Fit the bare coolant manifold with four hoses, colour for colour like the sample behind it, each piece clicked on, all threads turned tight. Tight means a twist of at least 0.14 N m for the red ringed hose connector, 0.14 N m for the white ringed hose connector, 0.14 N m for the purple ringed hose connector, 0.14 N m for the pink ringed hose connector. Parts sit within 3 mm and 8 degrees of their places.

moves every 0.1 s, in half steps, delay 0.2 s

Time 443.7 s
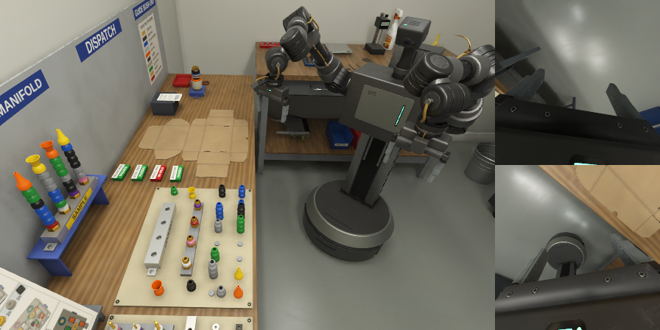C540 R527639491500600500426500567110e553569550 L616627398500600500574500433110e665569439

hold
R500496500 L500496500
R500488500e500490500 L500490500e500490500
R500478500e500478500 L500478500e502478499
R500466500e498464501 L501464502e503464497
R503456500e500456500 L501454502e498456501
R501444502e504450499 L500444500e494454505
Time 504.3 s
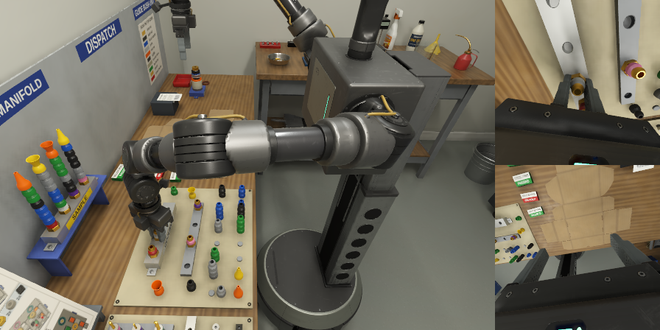C540 R447585505500600500497500600110e507516528 L439673372500600500587500450024e484570344

L500500503500498500512
hold
hold
hold
L502500499500474500500
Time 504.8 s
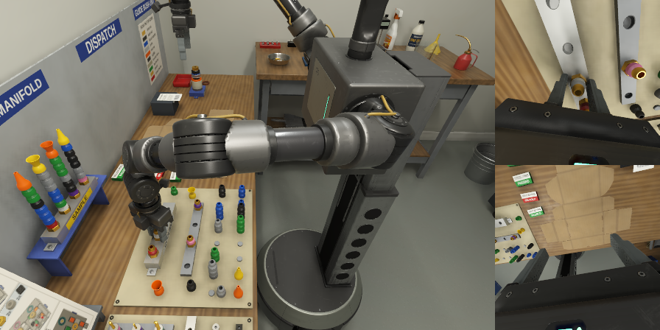C540 R447585506500600500497500600110e507516528 L438673372500600500587500451036e484570344

L502500499500426500500
L502500499500384500500
L499500498500364500500
L499500498500360500500
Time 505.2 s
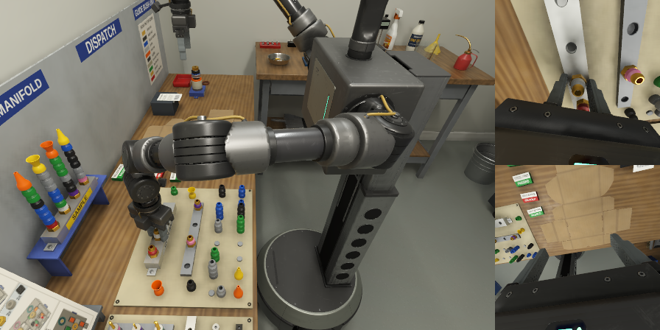C540 R447585506500600500497500600110e507516528 L439673372500600500597500477036e484572343

L500500500500360500500
L501500502500362500500
L500500500500362500500
L502502499500362500500e502514493
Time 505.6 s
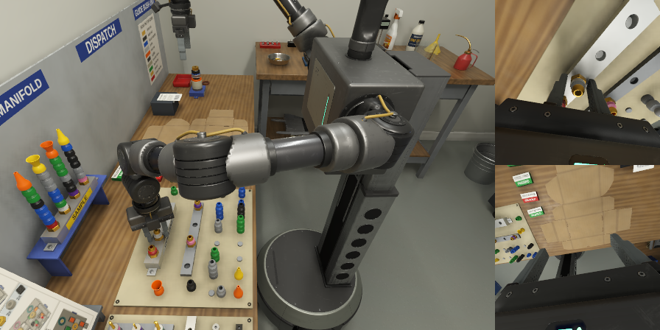C540 R447585506500600500497500600110e507516528 L438673372500600500579500561036e484578340

L500500500500360500500
L500498500500362500500e500498497
L500498500500360500500e501498502
L500500500500362500500e501496502
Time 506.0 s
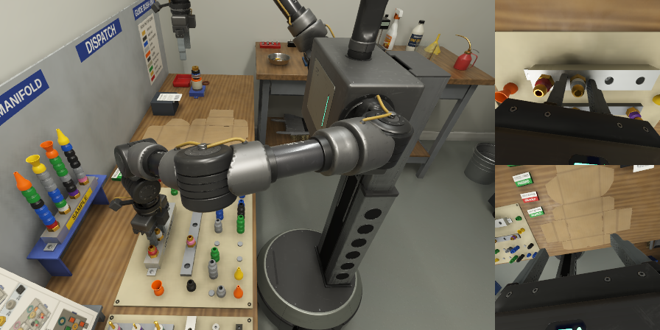C540 R447585506500600500497500600110e507516528 L438673372500600501501499600036e485581339

L501500502500362500500e500494503
Re500500500 L501502502500388500500
L500498500500436500500
L500502500499476498483
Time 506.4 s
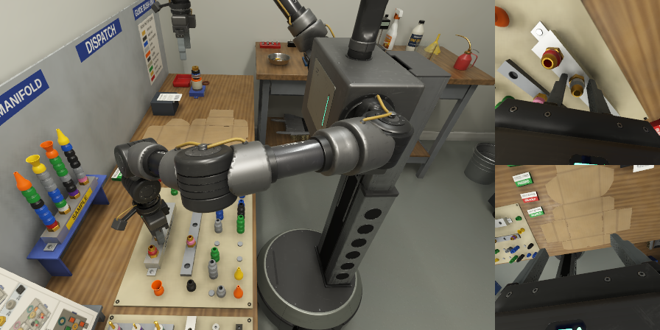C540 R447585506500600500497500600110e507515528 L439673372500600500423500564036e485580339

hold
hold
hold
hold
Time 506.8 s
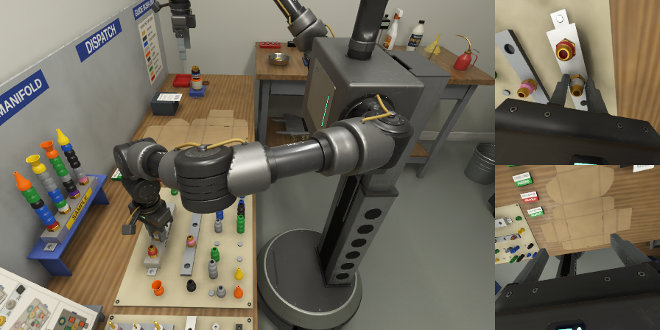C540 R447585505500600500497500600110e507516528 L439673372501600500413501549024e484581339

L500500500501502502492
L500500500501526502500
L500500500501566502500e500480500
L500500500500604500500
L498500501500620500500
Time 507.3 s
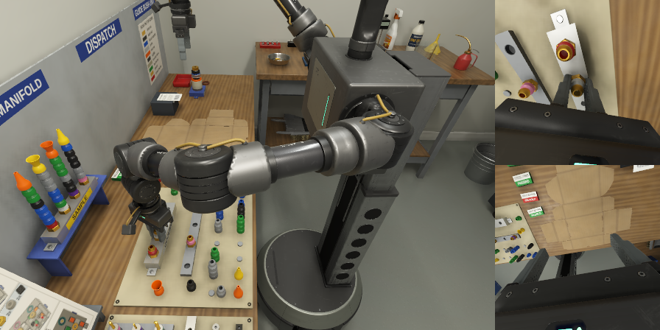C540 R447585506500600500497500600110e507516528 L439673372500600500418500557024e484580339

L500500500500622500500
L500500500500622500500
L500500500500622500500
L500500500500624500500
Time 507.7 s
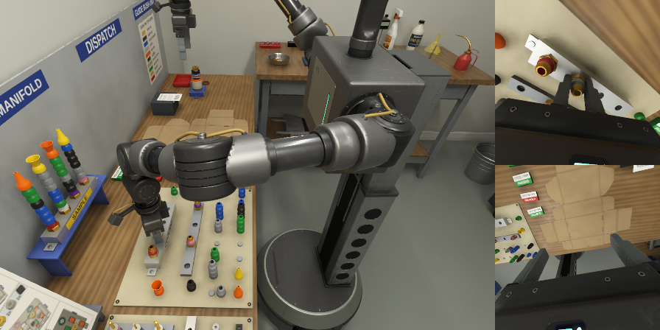C540 R447585506500600500497500600110e507515528 L438673372500600500479500598024e484575341

L500500500500624500500e499492506
L500500500500622500500e502500496
L500500500500622500500e502508493
L500500500500624500500
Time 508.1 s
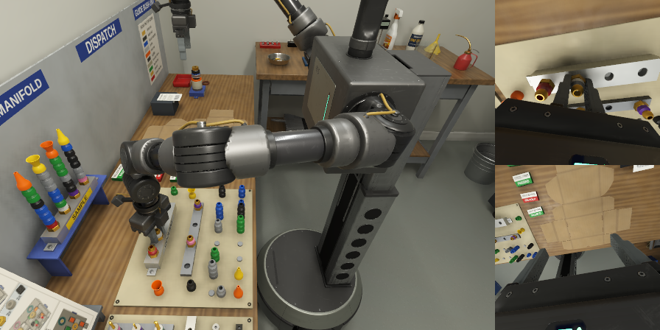C540 R447585506500600500497500600110e507516528 L439673372500600500556500583024e484573342

L500500500500616500500e500502500
L499500498500604500500
L499500498500584500500e500504497
L499500498500570500500
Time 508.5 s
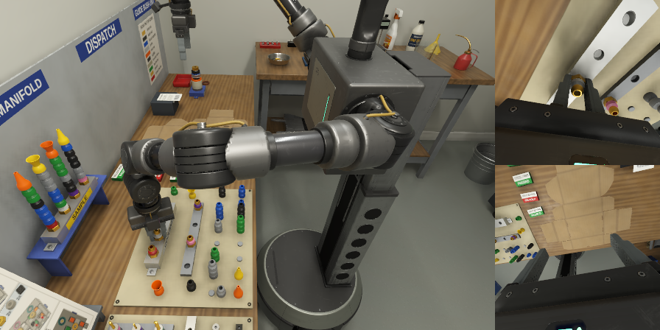C540 R447585506500600500497500600110e507516528 L439673372500600500598500521024e484573342

L499500498500554500500
L499500498500544500500
L499500498500530500500
hold
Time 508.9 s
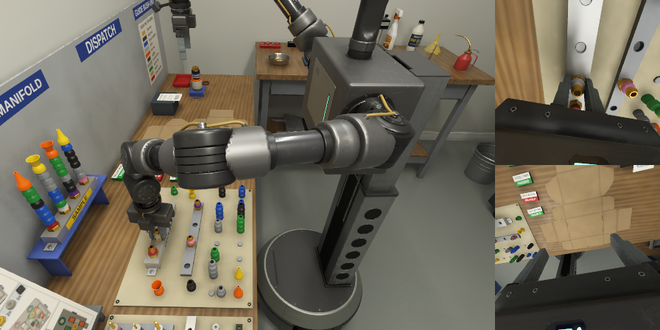C540 R447585506500600500497500600110e507516528 L439673372500600500598500478024e484572343

hold
hold
L499500498500502500512
hold
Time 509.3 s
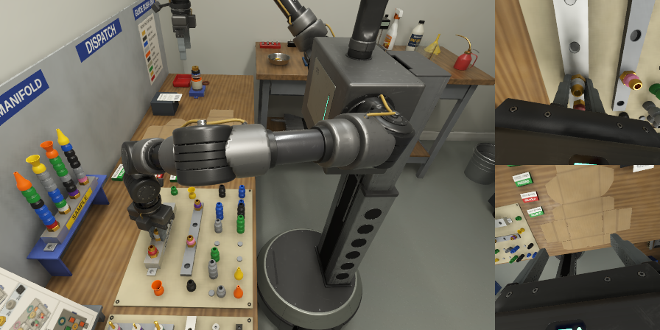C540 R447585506500600500497500600110e507516528 L439673372500600500595500469024e484572343

hold
hold
hold
hold
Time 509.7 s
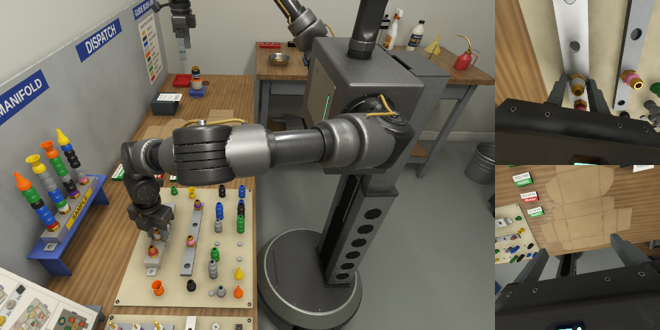C540 R447585505500600500497500600110e507516528 L438673372500600500595500468036e484572343

L501486502
L500464500
L505440509500476500500
L518424524500436500500
L536438550500402500503
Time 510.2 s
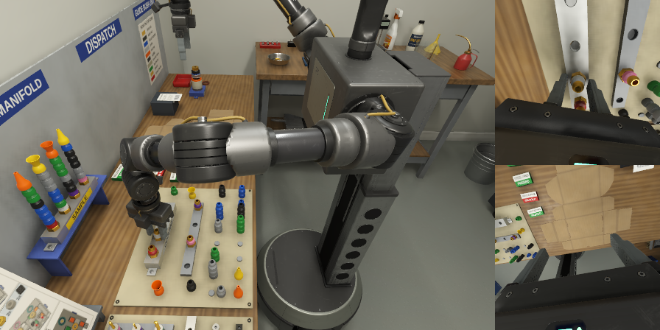C540 R447585506500600500497500600110e507516528 L439667372500600500596500471036e485568342

L556472573500386500500
L569508593500384500500
L573522601500386500500
L569522596502384499500e484524540
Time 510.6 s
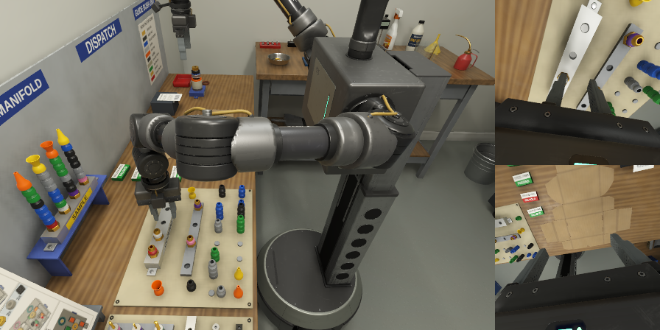C540 R447585506500600500497500600110e507516528 L448660384499600500593501537039e485568342

L564520587502382499500e484510550
L553516570502382499500e487498547
L539512553500384500500e490508535
L523506531500406500500e494512518
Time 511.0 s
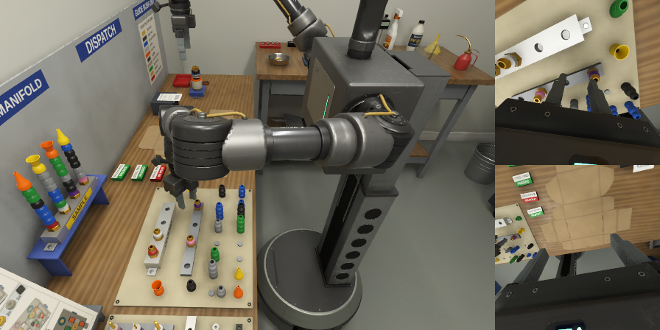C540 R447585506500600500497500600110e507515528 L460664401500600500543500590039e482571350

L510504512502446499500e498510507
L503500503e500502500
hold
L500498500500500500500
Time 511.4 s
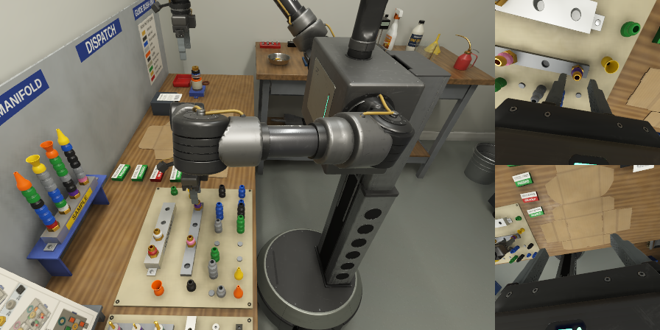C540 R447585506500600500497500600110e507516528 L463665405500600500501500600039e481572352

L500504500
L500524500
L503548500
L503560500
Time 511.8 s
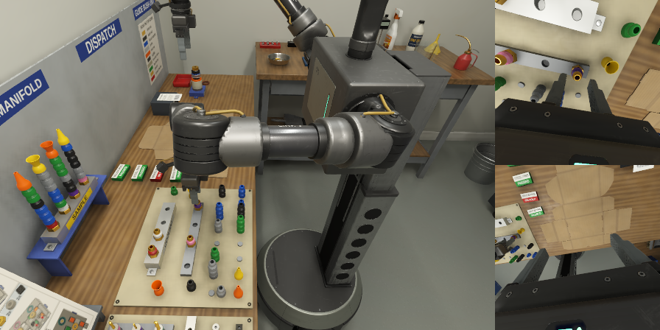C540 R447585506500600500497500600110e507516528 L463666405500600500501500600039e481573352

L502554499
L500538500
L500520500
hold
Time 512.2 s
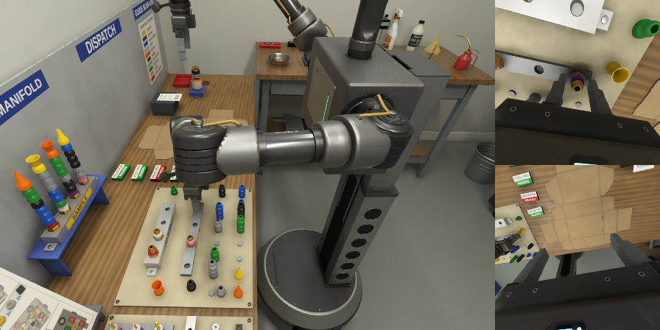C540 R447585506500600500497500600110e507516528 L463676405500600500501500600039e480580353

L500502500
L500500500
L500500500500500500479
hold
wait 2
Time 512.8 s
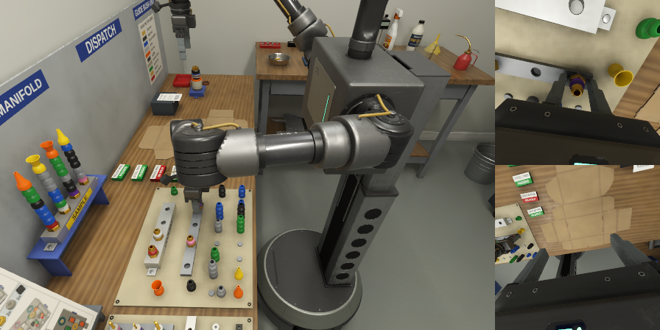C540 R447585506500600500497500600110e507516528 L463677405500600500501500600034e480581353

hold
hold
L500500500500500500492
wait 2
L500492500500498500500
L500482500500488500500
L496468495500452500500
L491460492500412500500e503468495
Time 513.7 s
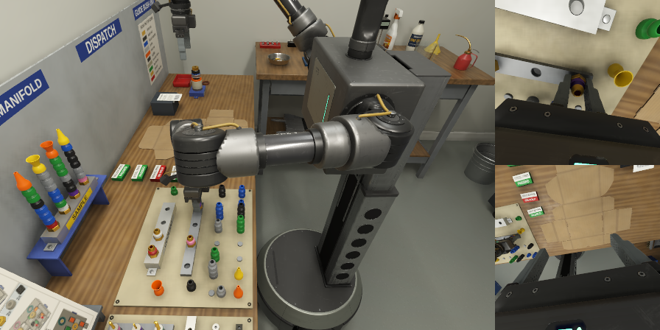C540 R447585506500600500497500600110e507516528 L463677405500600500500500600024e480580353

L482460484500384500500e504468489
L472464479500376500500e505466491
L464476470499374498500e504482489
L459488466499376498500e504492486
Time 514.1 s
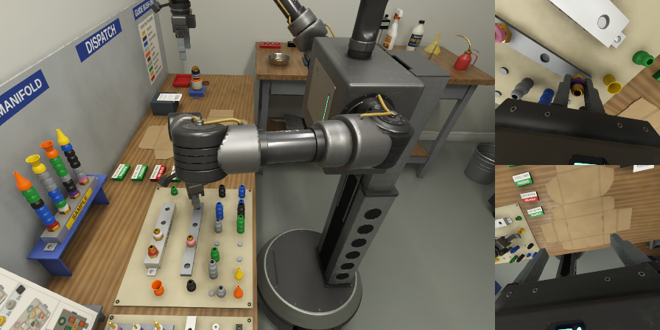C540 R447585506500600500497500600110e507515528 L460670403500600500447499585024e481575351

L458492465500378500500e504496486
L459498466500378500500e502502493
L456498466498376501500e501506494
L459500466500376500500e500504497
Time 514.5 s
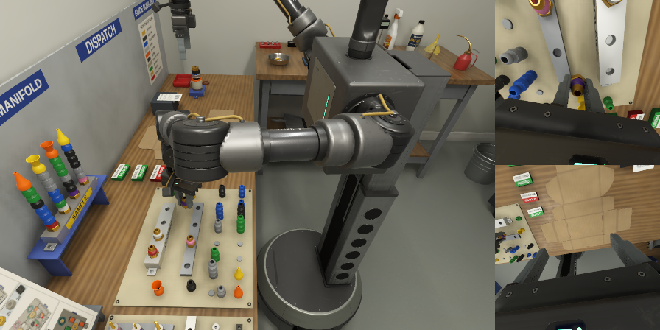C540 R447585506500600500497500600110e507516528 L453668397500600500402500521024e482574349

L458502468498376501500e501508494
L458500465500376500500e500506500
L462498469500376500500e500504497
L468498474500376503500e500506497
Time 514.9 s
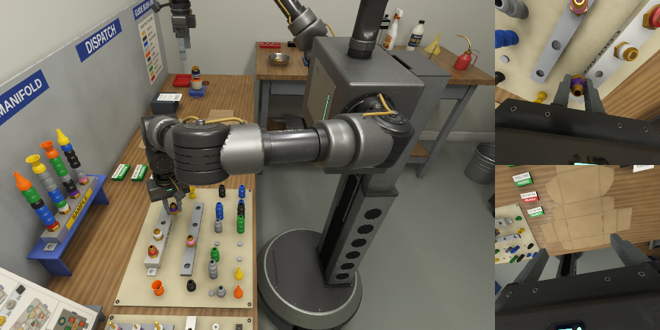C540 R447585506500600500497500600110e507516528 L445668391500600500417500444024e482575348

L478500482498376501500e500500500
L487500487500384500500e500504500
L492500494500420500500
L497498497500464500500
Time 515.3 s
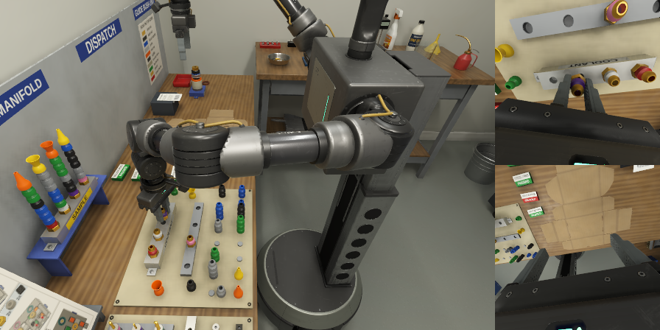C540 R447585505500600500497500600110e507516528 L439668386500600500483500402024e482576349

hold
hold
L501500502
L501500502500500500500
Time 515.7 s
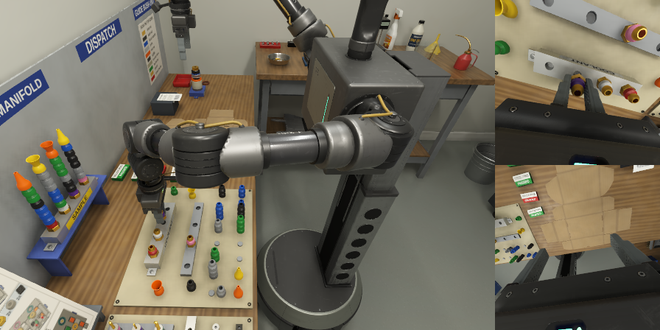C540 R447585506500600500497500600110e507516528 L439668386500600500508500400024e482577348

L501502502
L501514502
L503526500
L503526500
L500516500500508500500
L500506500500550500500
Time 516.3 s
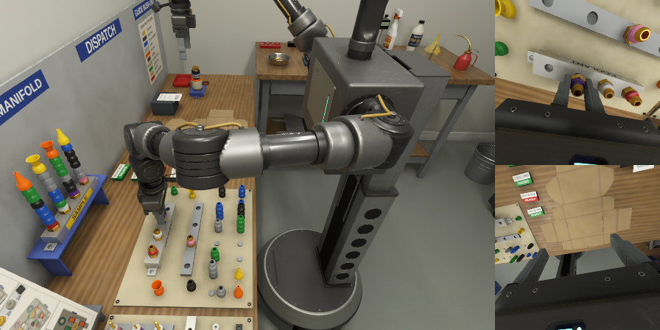C540 R447585506500600500497500600110e507516528 L439671386500600500508500400024e482579349

L500500500500596500500e499476506
L500500500500628500500
L500500500500638500500
L499500498500640500500e500468510
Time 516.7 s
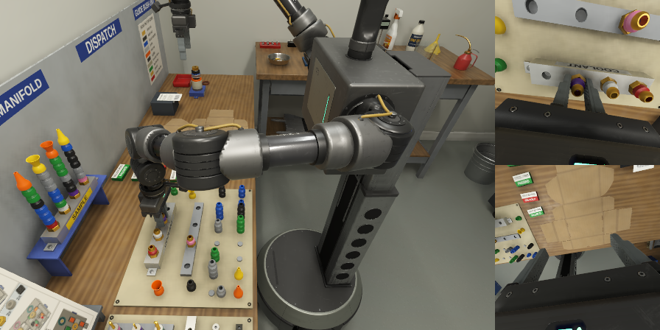C540 R447585506500600500497500600110e507516528 L439672386500600500470500405024e481576350

L499500498500640500500e499478511
L499500498500638500500e499488506
L499500498500640500500e500496503
L499500498500640500500e500500500
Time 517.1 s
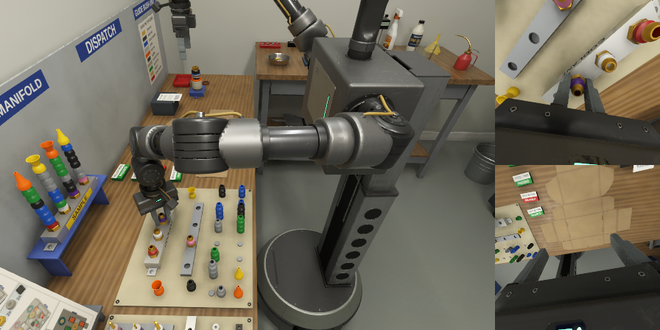C540 R447585506500600500497500600110e507516528 L439672386500600500407500464024e481572352

L497500500500638500500e500502500
L497500500500638500500
L497500500500638500500e500498503
L497500500500638500500e500500500
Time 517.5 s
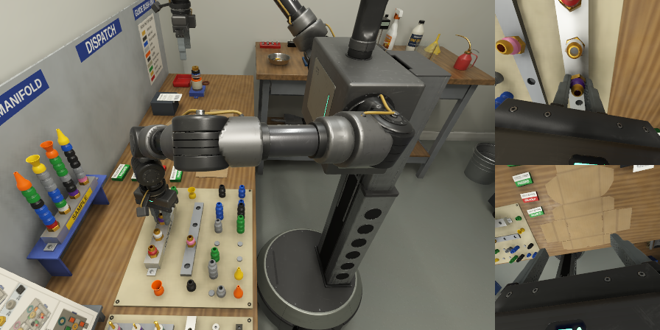C540 R447585506500600500497500600110e507516528 L439672386500600500414500551024e481572352

L498500501500638500500e500504497
L498500501500640500500e500500500
L498500501500640500500e498504504
L498500501500640500500e500500500
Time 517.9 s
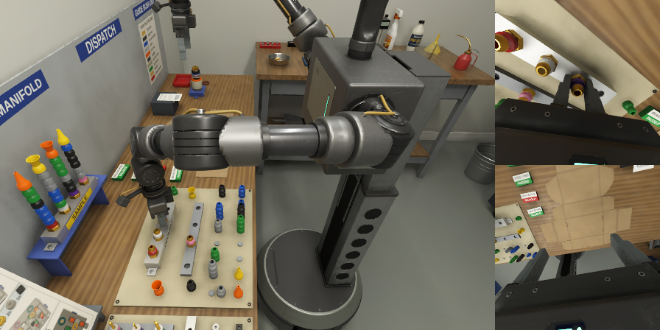C540 R447585506500600500497500600110e507516528 L439672386500600500485500599024e481572352

L498500501500638500500e500496503
L498500501500638500500e500498503
L498500501500638500500e500500500
L498500501500640500500e500498503
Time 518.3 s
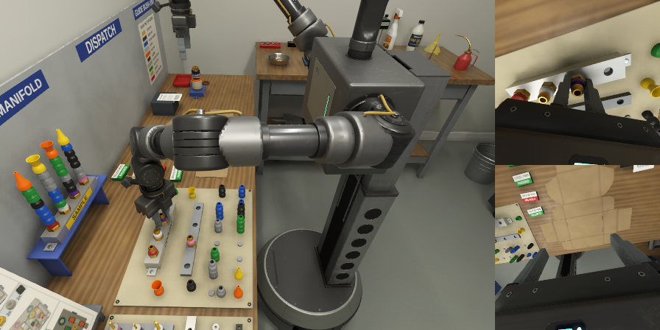C540 R447585506500600500497500600110e507516528 L439672386500600500568500573024e481572352

L498500501500640500500e500498503
L501498502500638500500
L501498502500630500500
L500498500500588500500
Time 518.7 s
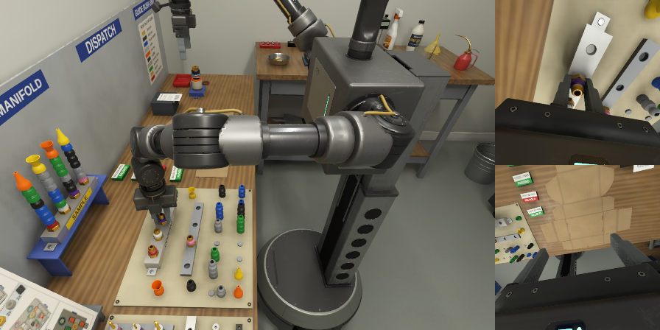C540 R447585506500600500497500600110e507516528 L439672386500600500600500492024e481571352

L500498500500542500500
hold
hold
hold
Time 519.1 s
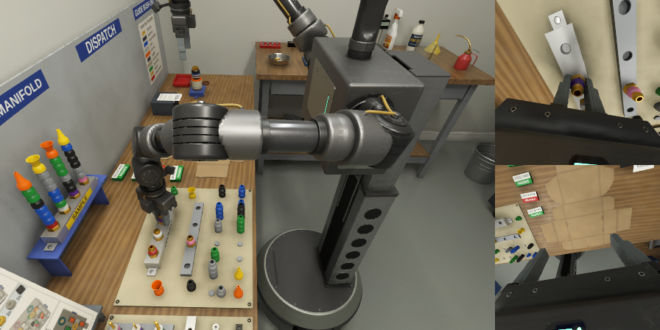C540 R447585506500600500497500600110e507516528 L439672386500600500584500445024e481569354

L498498501500500500512
hold
hold
L501500502
L503502500500474500500
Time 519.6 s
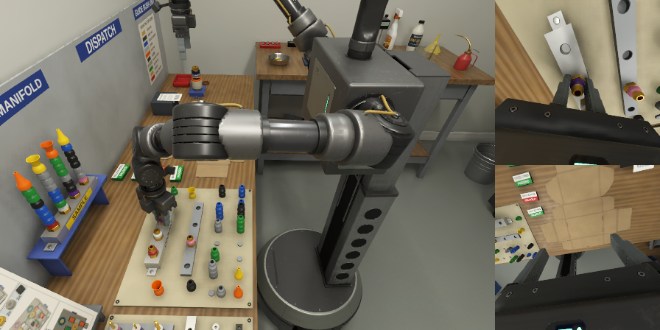C540 R447585506500600500497500600110e507516528 L439672386500600500583500445036e481569354

L502502499500426500500
L499500498500384500500
L499500498500364500500
L499500498500360500500
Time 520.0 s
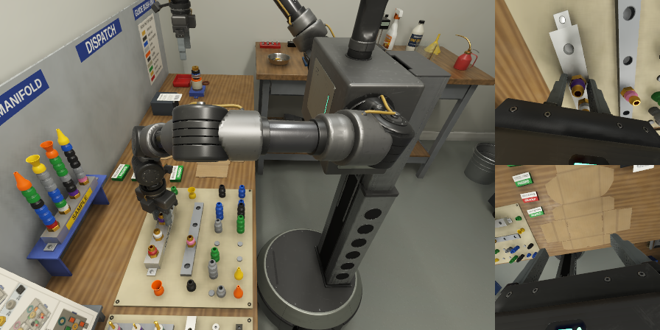C540 R447585506500600500497500600110e507516528 L439672386500600500595500470036e481571352

L500500500500362500500
L500500500500362500500
L500500500500360500500
L502500499500362500500e501516492
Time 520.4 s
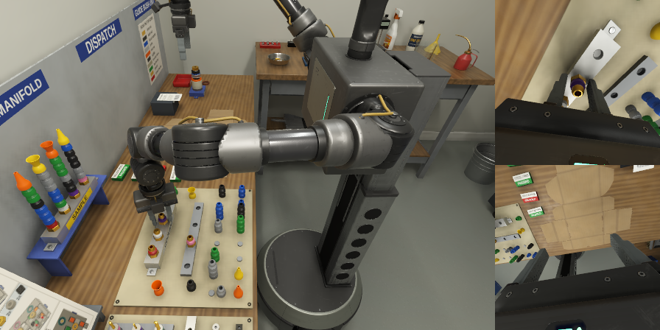C540 R447585506500600500497500600110e507516528 L438672386500600500583500555036e481578349

L499500498500362500500e501502502
L500500500500360500500e500498500
L500500500500360500500e500500500
L502500499500360500500e503502500
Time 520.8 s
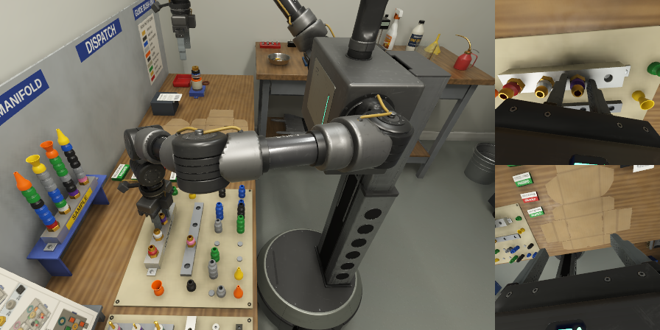C540 R447585505500600500497500600110e507516528 L438672386500600500509500600036e481580349

L502500499500362500500e500496500
Re500502497 L502500499500360500500e500500503
L500498500500362500500e501502502
L501500502500362500500e500502500
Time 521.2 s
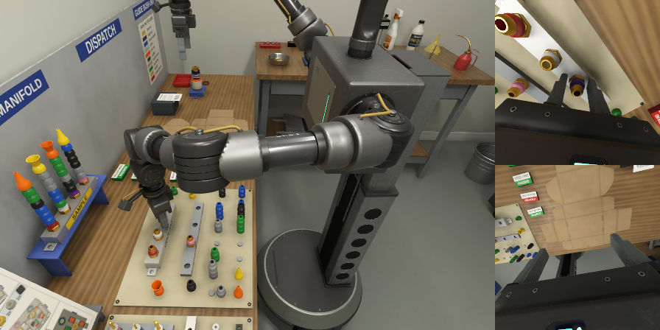C540 R447585505500600500497500600110e507515529 L439672385500600500427500568036e482579348

L500498500500360500500e500502500
L500500500500360500500e500500503
L501500502502362499500e500502500
L501500502500362500500e499502498
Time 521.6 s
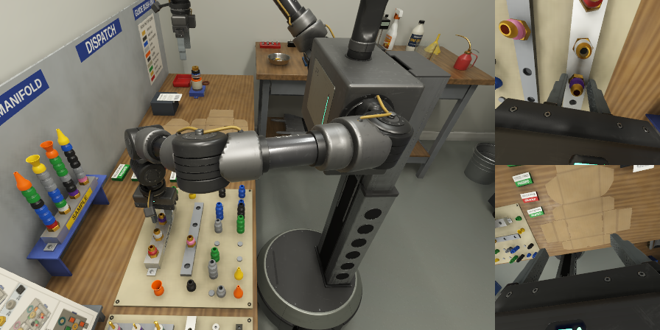C540 R447585506500600500497500600110e507515528 L439672386500600500401500486036e482580349

L500498500500362500500e500498500
L502500499500370500500e501498502
L500498500500386500500e500496503
L500500500500416500482
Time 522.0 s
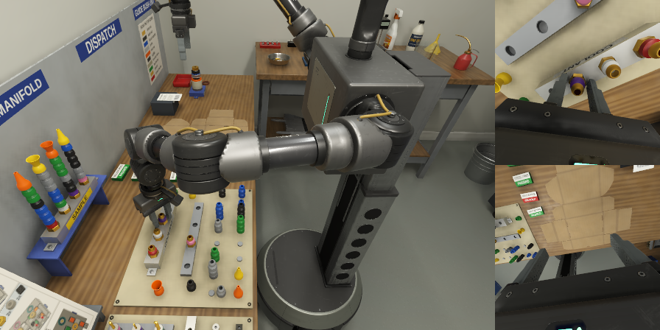C540 R447585506500600500497500600110e507516528 L439672386500600500449500414036e481580349

L500500500500456500500
hold
hold
L500500500500528500500
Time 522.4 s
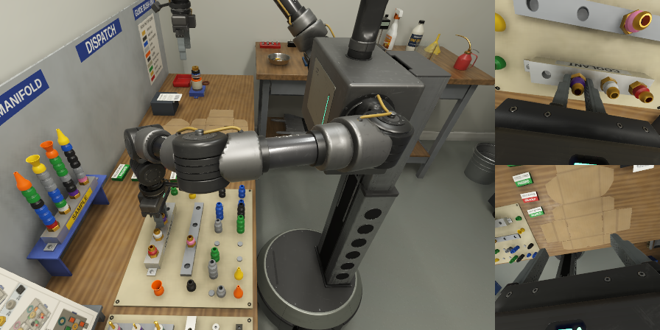C540 R447585506500600500497500600110e507516528 L439672386500600500494500400024e481580349

L500500500500574500492e499482506
L500500500500616500500
L502500499500634500500e499466514
L502500499500638500500
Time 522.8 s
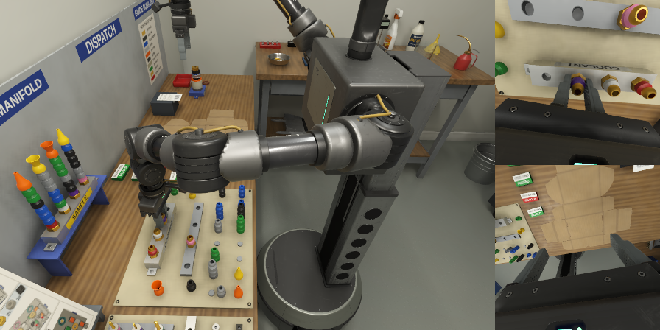C540 R447585506500600500497500600110e507516528 L439672386500600500466500406024e481578349

L502500499500638500500
L500500497500638500500
L500500497500638500500e499494506
L499500498500640500500e500500503
